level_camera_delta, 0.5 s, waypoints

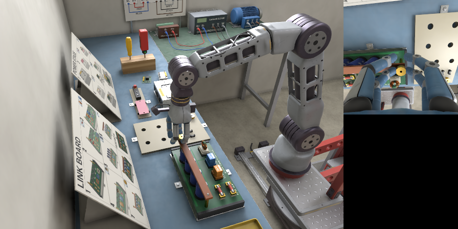R 17 615 656, -6 100 -2, -26 0 97, 13, tips 18 -15 146, 18 15 146, -18 18 147, -18 -17 147. Base. Camera 715, 0 62 79, 100 0 0

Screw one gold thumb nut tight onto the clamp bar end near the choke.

R507500519501630501501t500500500i500500500m500488496r500510496 B500500500
